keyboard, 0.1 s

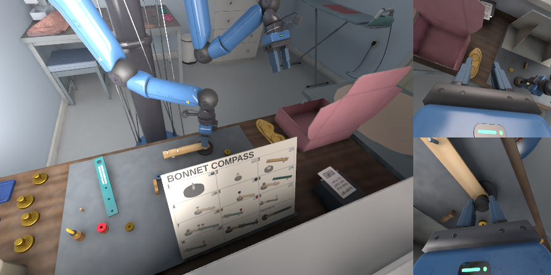R 21 621 528, 0 100 0, 8 0 100, 32. L 303 343 674, 32 79 -52, -85 0 -53, 45. Base. Camera 689, 3 75 66, 100 -4 0

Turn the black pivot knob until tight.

R> e13 x8
